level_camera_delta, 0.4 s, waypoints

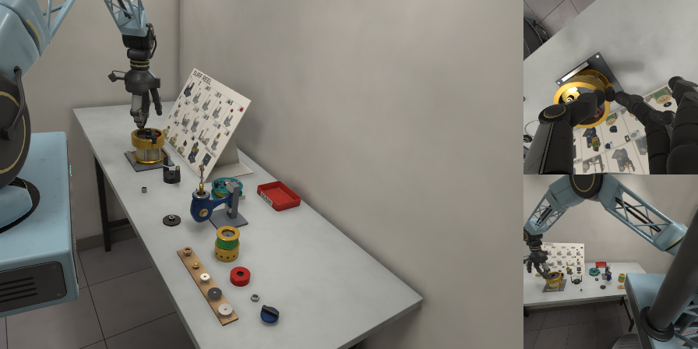R -364 477 1214, 0 100 0, 4 0 100, 13, tips 0 -20 175, 30 96 176, 0 16 178, -30 102 173. Camera 603, 5 47 88, 99 -11 0

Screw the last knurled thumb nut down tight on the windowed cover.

R501500498500588500487t500507498i500498501m500485494r500497502
